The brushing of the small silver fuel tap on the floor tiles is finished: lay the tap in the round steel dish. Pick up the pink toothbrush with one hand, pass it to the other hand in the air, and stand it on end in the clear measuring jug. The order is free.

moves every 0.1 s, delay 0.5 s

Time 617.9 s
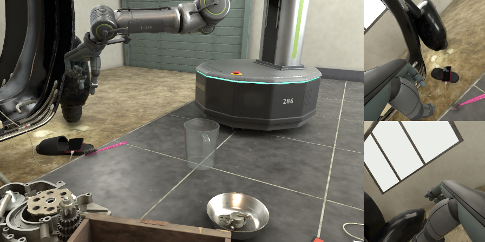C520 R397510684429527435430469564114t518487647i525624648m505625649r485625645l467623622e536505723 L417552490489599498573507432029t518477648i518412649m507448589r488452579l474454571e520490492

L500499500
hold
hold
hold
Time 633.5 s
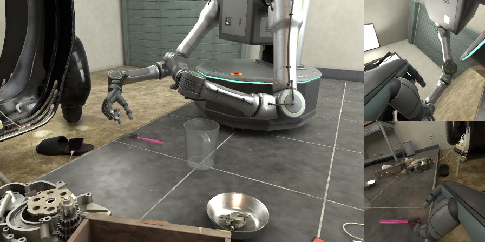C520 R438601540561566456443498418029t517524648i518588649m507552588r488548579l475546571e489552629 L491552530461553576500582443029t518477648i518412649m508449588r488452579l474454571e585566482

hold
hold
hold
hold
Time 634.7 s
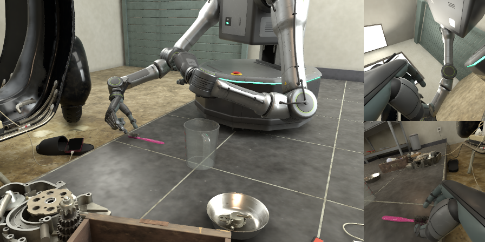C520 R443607533563567462448500414029t517524648i518588649m507552588r488548579l475546571e486545621 L496548530459550577505585447029t518477648i518412649m508449588r488452579l474454571e594566481

Lt500505501i501494501m499500506
Lt500516502i501482502m498497526
Lt500527501i508471501m497471552
Lt500530498i508473498m498433553
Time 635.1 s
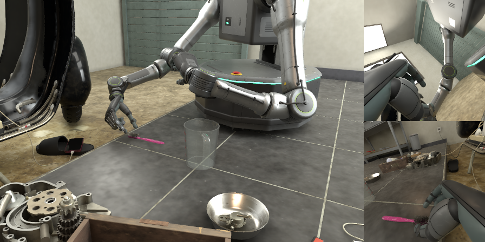C520 R443607533563567462448500414029t517524648i518588649m507552588r488548579l475546571e486545621 L496549530459550577505585447029t518477648i518412649m508449588r488452579l474454571e594566481

Lt500522497i505484498m501431534
Li504492498m502459509
Lm502483499
Lm501494499
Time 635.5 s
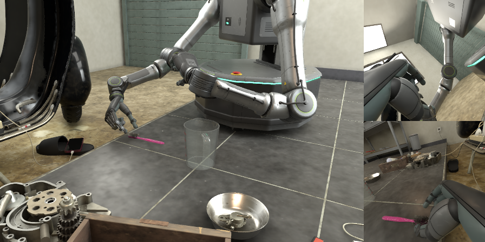C520 R443607533563567462448500414029t517524648i518588649m507552588r488548579l475546571e486545621 L496549530459550577505585447044t518486650i519400651m506449604r488452579l474454571e594566481

R502500500t500504500i500498500 Lt500498501i501504501m501502500
R505507497t500506500i500495500 Lt500495501i500508501m500509500
R508513493501500500500t500506500 Lt500491501i500510500m500512500
R509516492t500506500i500495500 Lt500489501i500510500m500511500
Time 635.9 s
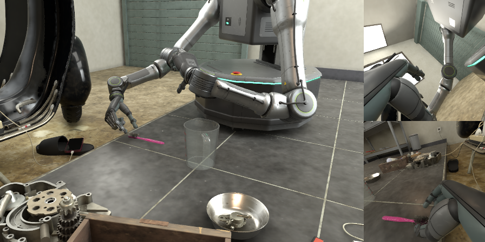C520 R443607533563567462448500414029t517524648i518588649m507552588r488548579l475546571e486545621 L496548530459550577504585447114t518513647i527376649m507381649r488452579l474454571e594566481

R509514494501500501500t500505500i500495500 Lt500490500i500510499m500511500
R506510497t500505500i500495500 Li500510500m500511500
Rt500505500i500495500 Li500511500m500511500
Rt500505500i500495500 Lt500499498i500511500m500511500
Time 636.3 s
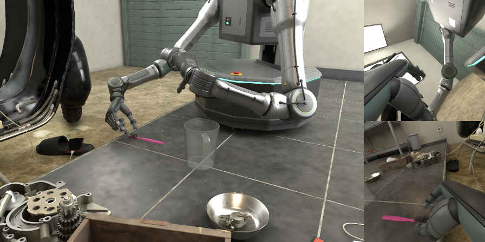C520 R444608533563567462448500414023t518528648i518586649m507552588r488548579l475546571e487545621 L496548530459550576504585447110t518510647i528382650m507383649r488452579l474454571e594566481

Rt500505500i500495500 Lt500495500i500511500m500511500
Rt500505500i500495500 Lt500492500i500511500m500506500
Rt500505500i500495500 Lt500490500i500505500m500505500
Rt500503499i500496499 Lt500489500i500505500m500504500
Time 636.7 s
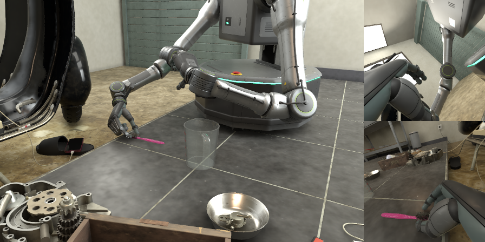C520 R446613531563568462448500414014t518534648i518580649m507552588r488548579l475546571e486543618 L496549530459550576505585447084t518498649i528395649m507397649r488452579l474454571e594566481

Rt501508497i501492497m500500497r500500498l500500498 Lt500488500i500502500m500503500
Rt501513495i502487495m500500496r500500496l501500497 Lt500494500i500501500m501500500
Rt501514495 Lt500497500i500503500m500502500r500500499
Rm500500496r500500496l501501497 Li501500500m500501500r500499500
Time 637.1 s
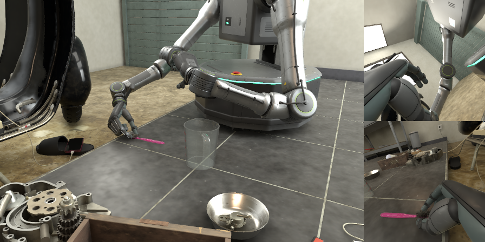C520 R446613531563568462448500414008t518538649i518576650m507552588r488548579l475546571e486543618 L496549530459550576505585447066t518493648i528409649m507408649r488452579l474454571e594566481

Rm500500496r500500497l501501497 Lt500496500m500501500
Rr500500497 Li500501500m500501500
Ri502488497m500500496r500501497l500500497 Lt500492499i499504499m500503499r500500498l501499498
Lt500498500i499500500m500499500r500501500l501500500
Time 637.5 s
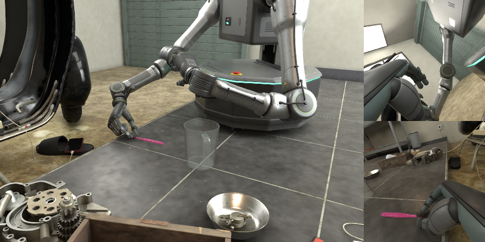C520 R446613531563568462448500414006t518539648i519574649m507552585r488548576l475547569e486543618 L496549530459550576505585447052t518481648i528412649m508411649r488452579l474454571e594566481

Rm500500496r500501497l500500497 Li500498500
Lr500500501
Rt501512497m500500497r500501497l500501498 Ll500500501
R501497500
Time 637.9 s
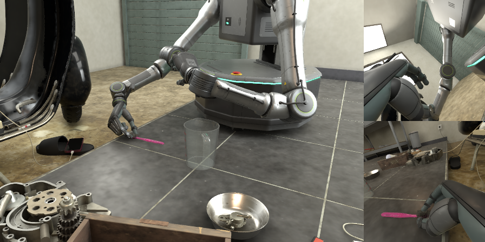C520 R446613531563568462448500414005t518540647i519574649m507552581r488548573l475547566e486543618 L496548530459550576505585447048t518478648i528413649m508413649r488452579l474454571e594566481

R501492500i501487496m500501498r499501498l500501499
R501484501499500500500
R501472502497498500500m500501499r499502499l500501499
R502461505495496499500
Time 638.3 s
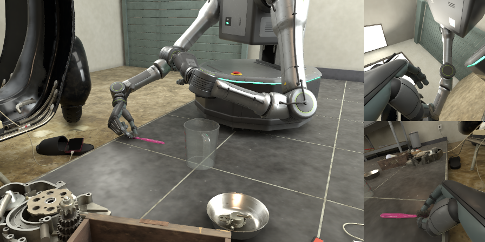C520 R446613531563568462448500414005t518540647i519574649m508552577r488549569l475547563e486543618 L496548530459550577505585447047t518477648i528412649m508412649r488452579l475454570e594566481

R504450509490493499500
R507443514486490499500
R509438518482488499500
R511435521481486500500
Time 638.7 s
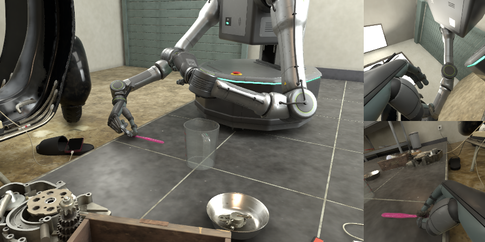C520 R446611531563568462448500414006t518540648i518574649m508553575r488550567l474549561e488545619 L496548530459550577505585447047t518477648i528412649m508412649r488452579l475454571e594566481

R513434522480486500500
R514435523480485500500
R513439522480486499500
R512445520482487499500
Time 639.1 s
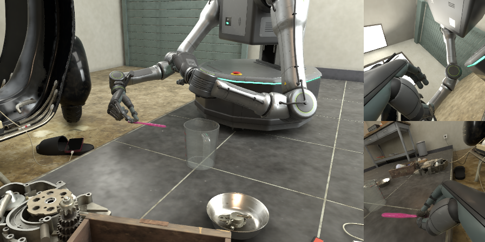C520 R448595534566564460455491411006t518540648i518574649m508553575r488551567l474549561e491550622 L496549530459550577504585447047t518477648i528412649m508412649r488452579l475454571e594566481

R510455516485489499500
R508465512488492499500
R505478508492495499500
hold
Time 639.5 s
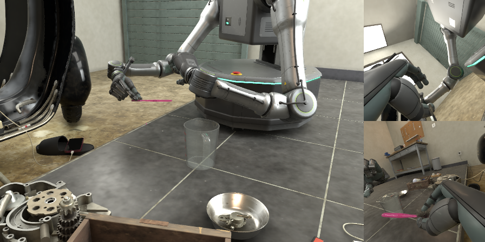C520 R452573541571556457469471410006t518540648i518574649m508553575r488551567l474549561e492553628 L496548530459550577504585447047t518477648i528412649m508412649r488452579l475454571e594566481

hold
R501498500
hold
hold
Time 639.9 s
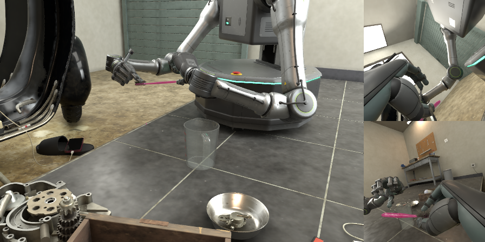C520 R455559546576549457479456413006t518540648i518574649m508553575r488551567l474549561e490553631 L496549530459550577505585447047t518477648i528412649m508412649r488452579l475454571e594566481

hold
L497503507500499500500t500498500i500501500m500501500
L493507513500498501500t500494500i500505500m500505500
L489511520t500491500i500508500m500508500
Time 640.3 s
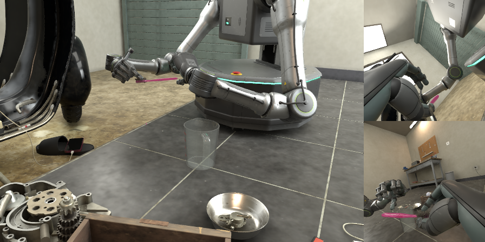C520 R456557546577547457480454413006t518540648i518574649m508553575r488551567l474549561e490553631 L496549530459550577505585447047t518477648i528412649m508412649r488452579l475454571e594566481

L488513523500498502500t500489500i500511500m500511500
L488512522t500494500i500507500m500507500
L490510519t500497499i500502499m500502499r500500499l500500499
L493506512499499500500t500501500i500501500m500501500r499500500l501500500
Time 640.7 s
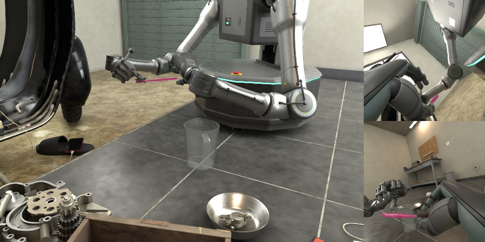C520 R456557546577547457480454413006t518540648i518574649m508553575r488551567l474549561e490553631 L495549531459550576505585447046t518476648i528412649m508412649r488452579l475454571e594566481

L497503506t500498500i500504500m500504500l501500500
Li500503501m500504501l500500501
Lt500499500i499500500m500501500
Lt500493498i500502499m500502499r500500498l500500499
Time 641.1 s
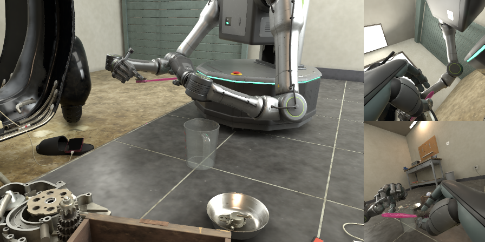C520 R456557546577547457480454413006t518540648i518574649m508553575r488551567l474549561e490553631 L491553538457549576504585448025t518466648i528423649m508423649r488452579l475454571e591571491

Lt500498500i500501500m500501500r501500500l501500500
Lt500496499i500503499m500503499r501500499l501500499
L500499500t500502501i500501500m500501500r500500501l500500501
L500499500500501501500t500498500i500504500m500504500
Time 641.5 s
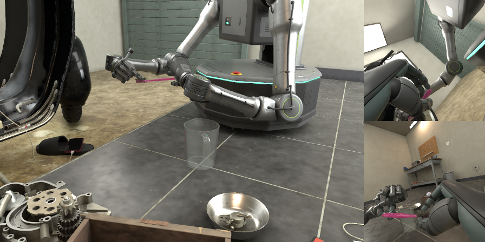C520 R456557546577547457480454413006t518540648i518574649m508553575r488551567l474549561e490553631 L490555540456549575505585447021t518464648i528425649m508426649r488452579l475454571e589573495

Lt500498501i500502501
Li500503501m500504501
Lt500497500i500504500m500504500l501500500
Lt500496500i500506500m500505500
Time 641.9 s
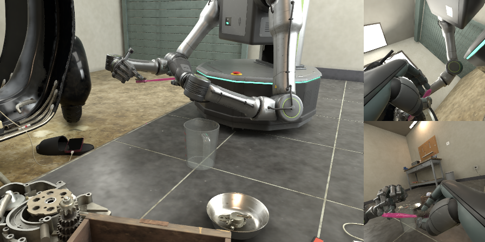C520 R456557546577547457480454413006t518540648i518574649m508553575r488551567l474549561e490553631 L490555540456549575505585447015t518461647i528427649m508428648r488452578l475454570e589573495

Lt499495500i500506500m500505500
Li500506500m500505500
Lt500497499i500502499m500501499
Lt501489496i499505497m499504497r500500497l500499498
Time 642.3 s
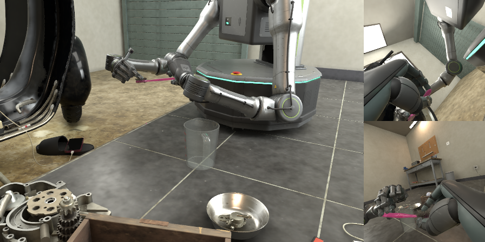C520 R456557546577547457480454413006t518540648i518574649m508553575r488551567l474549561e490553631 L490555540456549575504585447011t518459648i528430650m508431649r488452579l474454571e589573495

Lt502481493i498508496m499507496r500500496l501500497
Lt502480492i498510496m499509496
Lt502481493r500500496l501499497
Ll501499497
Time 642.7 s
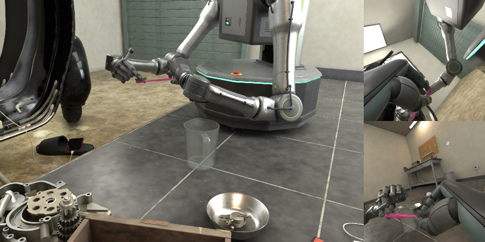C520 R456557546577547457480454413006t518540648i518574649m508553575r488551567l474549561e490553631 L490555540456549575504585447004t518457649i529435650m508436650r488452579l475454571e589573495

Li497510496r500500497
Lr500499497l500500497
hold
Lr500499497l500500497
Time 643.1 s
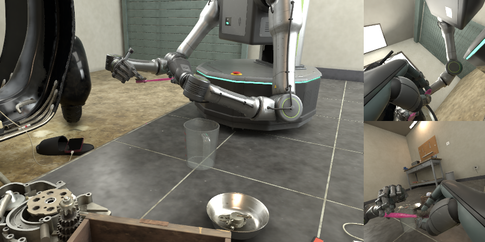C520 R456557546577547457480454413006t518540648i518574649m508553575r488551567l474549561e490553631 L490555540456549575504585447001t518455647i529435649m507436649r488452575l475454568e589573495

Rt500507498i501494498 Lr500499497l500499497
R499498501t499500500i500499500
Rt500499500i500501500
R498498502 Lr500499498l500499499
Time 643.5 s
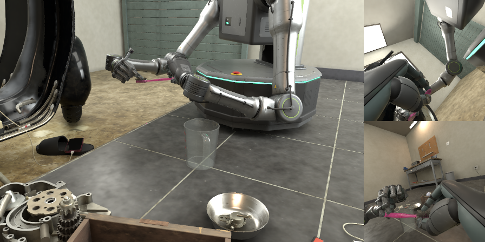C520 R456557546577547457480454413006t517540648i518574649m508553575r488551567l474549561e490553631 L490555540456549575504585447001t518455648i528435649m507436649r488452572l475452565e589573495

R495496503t501500500i500501500
R488491507t501500500i500501500
R481483508500502501500t501495500i500505500m500500501r500500501l500500501 L501498499500498498500r499498499
R476474508501505502500t501490499i500509500m500500502r500500504l500499502 L501495496501496496500
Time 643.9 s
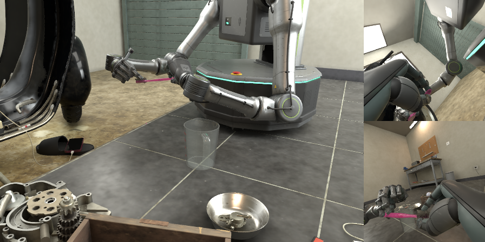C520 R456557546577547457480454413008t517538648i518575649m508553575r488551567l474549561e490553631 L490555540456549575504585447001t518455648i528435649m507436649r488451568l474452561e589573495

R477467500502511504500t500488500i499512500m500498508r500497507l501498506 L502492492503493492500
R481464489503516506500i500508500m500500507r500499504l501499504 L503488488504490489500
R487464480503519507500i500503500m500500507r501497505l501498506 L504486485506488487500
R493468476502519506500m500500507r501498504l501499505 L504484483506486485500
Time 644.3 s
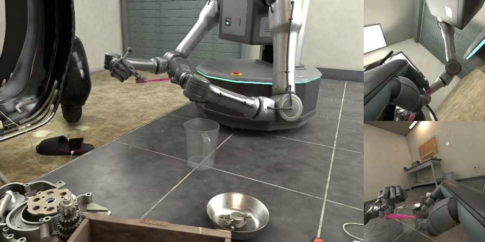C520 R454555548577547457480454413010t518537648i518576649m508553575r488551567l474549561e488552632 L490555540456549575504585447000t518454647i528436649m507436649r488450567l474451561e589573495

R495473477501517505500l501498504 L504483482507484484500
R497479481500514504500r500500503l500500502 L505483481507484484500
R498485487499510503500l500500501 L505483480508484484500
L506483479508484484500
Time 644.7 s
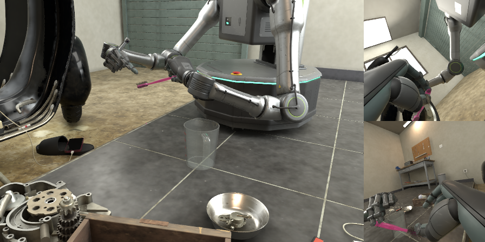C520 R446546546569552449471456415027t518525648i518588649m508552582r488549573l474548566e485550634 L490552537455551573516585451000t518454647i528436649m507437649r488449566l474451561e593572493

R500496497 L506483479508484484500
R500498499500501500500 L506483478508483484500
L506484477509483485500
L507485476509483485500
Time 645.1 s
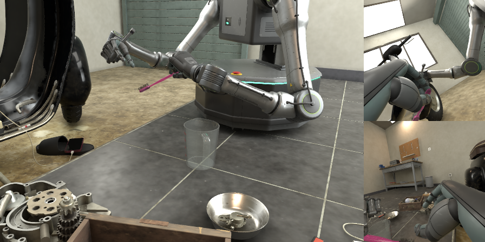C520 R443538539555557439459455421028t518524648i518587649m508552588r489547577l474546570e489552631 L492547531453554569540583462000t518454647i528436649m507437649r488449566l474451561e602568486

L508486475509484485500
L508486474509485485500
L508487474509485485500
L508488474508485485500
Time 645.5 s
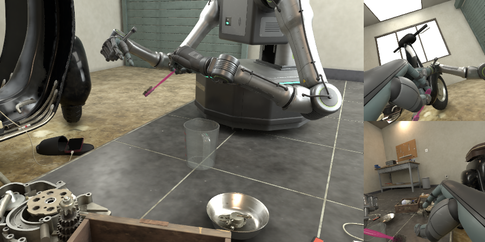C520 R443536537553557437456454423028t518524648i518587649m508552588r489548578l474546571e490553629 L493542523451558566561576478000t518454647i528436649m507437649r488449566l474451561e611561477

L508489474508486486500
L508490474508486487500
L508491473507486487500
L509492473507486487500
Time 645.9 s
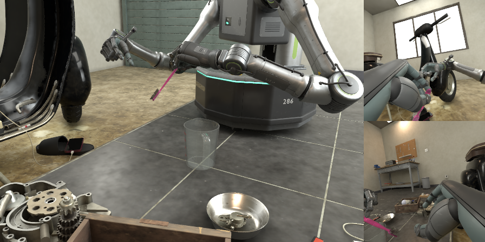C520 R443536537553557437456455423028t518524648i518587649m508552588r489548578l474546571e490553629 L496538515450560563576565498000t518454647i528436649m507437649r488449566l474451561e620550467

L510492473507486486500
L510493472507486486500
L510494472506486486500
L511495471506486486500
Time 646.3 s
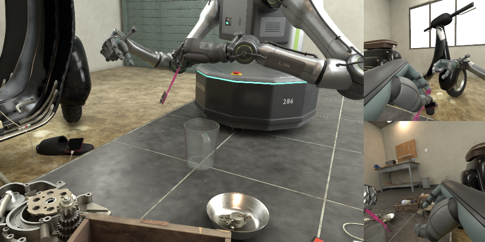C520 R443536537553557437456455423028t518524648i518587649m508552588r489548578l474546571e490553629 L498535506450562561584551517000t518454647i528436649m507437649r488449566l474451561e626535455

L511496470506486486500
L512498470506485485500
L512500471505485485500
L512502473505486486500
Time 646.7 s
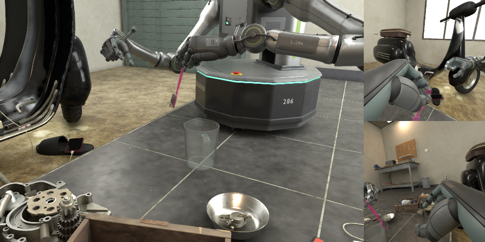C520 R443536537553557437456455423028t518524648i518587649m508552588r489548578l474546571e490553629 L502533497451565558587535534000t518454647i528436649m507437649r488449566l474451561e630515444

L511506477504488488500
L509510483503491491500
L506509489501494494500
hold
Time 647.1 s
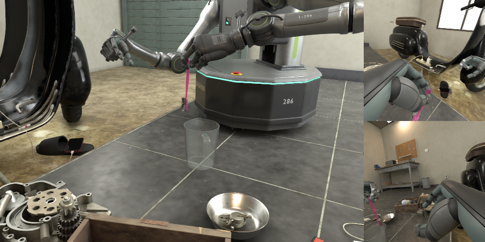C520 R443536537553557437456455423028t518524648i518587649m508552588r489548578l474546571e490553629 L506532487453569556585518549000t518454647i528436649m507437649r488449566l474451561e630489436

hold
hold
hold
hold
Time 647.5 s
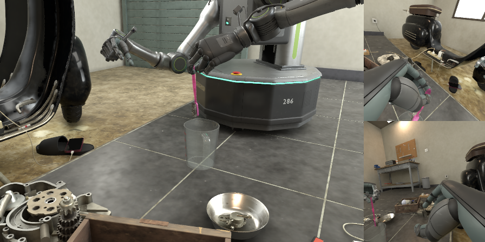C520 R443536537553557437456455423028t518524648i518587649m508552588r489548578l474546571e490553629 L509535480455572553580505560000t518454647i528436649m507437649r488449566l474451561e626468434

Lt503482493m499509495
L501498500
L502498500
hold
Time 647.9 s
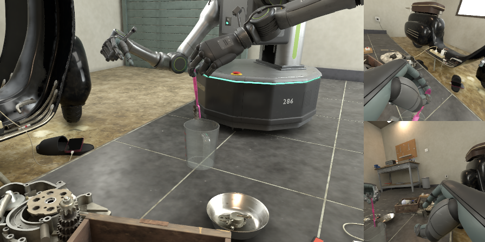C520 R443536537553557437456455423028t518524648i518587649m508552588r489548578l474546571e490553629 L509536479456573552579503562000t518454647i528436649m507437649r488449566l474451561e626468434

hold
L501498500
hold
hold
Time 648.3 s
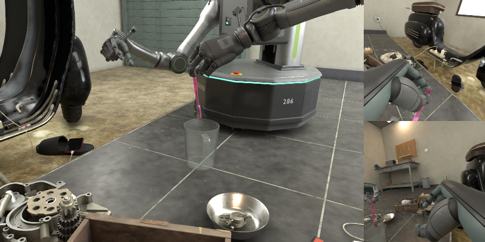C520 R443536537553557437456455423028t518524648i518587649m508552588r489548578l474546571e490553629 L509536479456573552579503562000t518454647i528436649m507437648r488449566l474451561e626468434

L502505502499502500500
L503513504498504500500
L504523505498505501500
L503529506498505501500
